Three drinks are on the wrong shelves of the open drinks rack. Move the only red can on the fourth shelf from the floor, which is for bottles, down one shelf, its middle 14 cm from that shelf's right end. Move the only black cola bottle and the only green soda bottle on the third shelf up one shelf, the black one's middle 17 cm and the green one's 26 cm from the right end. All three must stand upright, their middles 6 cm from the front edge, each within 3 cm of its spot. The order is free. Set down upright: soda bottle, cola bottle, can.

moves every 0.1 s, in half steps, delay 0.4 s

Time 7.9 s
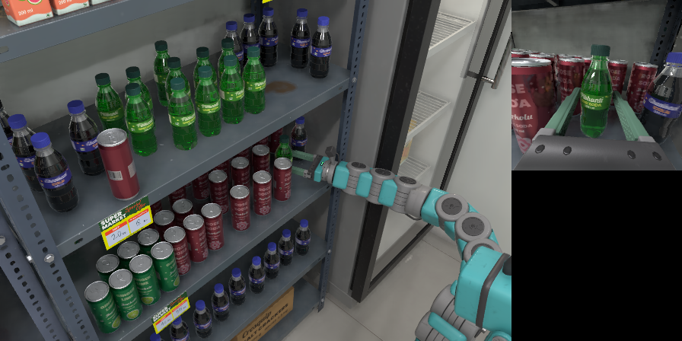C540 R514718526410500543543500590053e625713459

hold
R502498498
hold
hold
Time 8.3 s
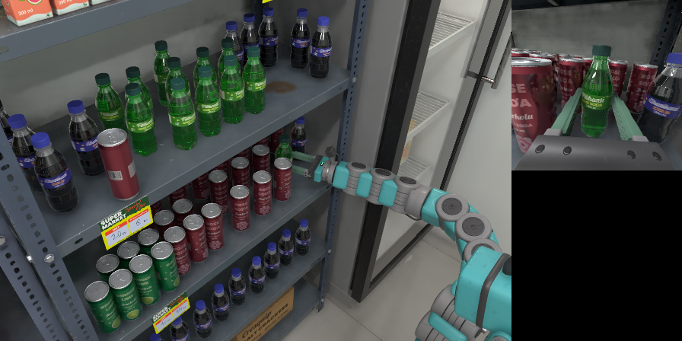C540 R514718526410500543543500590051e625713459

hold
hold
hold
R502496498
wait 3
R506482495
R513468493
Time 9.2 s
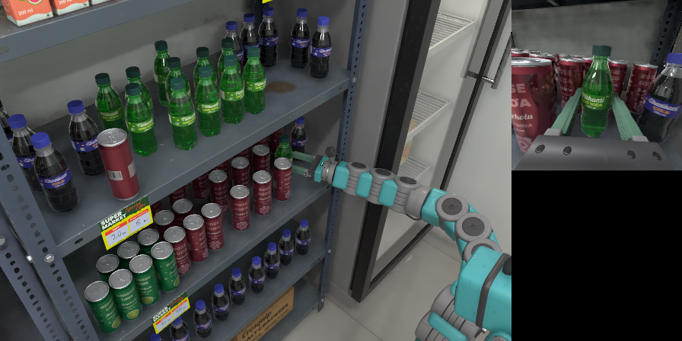C540 R514718526410500543543500590051e625713459

R535464483
R556464473
R571464465
R579466463
R583464462
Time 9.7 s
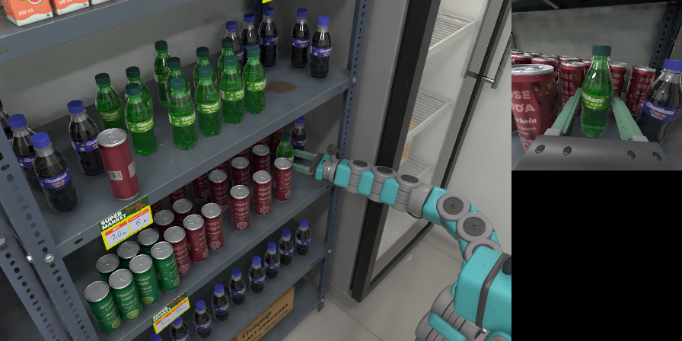C540 R516714525410500543543500590051e627709455

R585464462
R583464460
R579460461
R565448460500498500500
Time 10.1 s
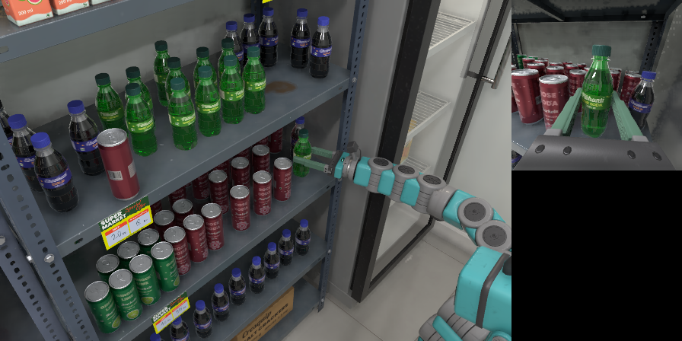C540 R532707517410500543543500590051e638702441

R548432459
R523416464500496500500
R499404468
R481404474500496502500
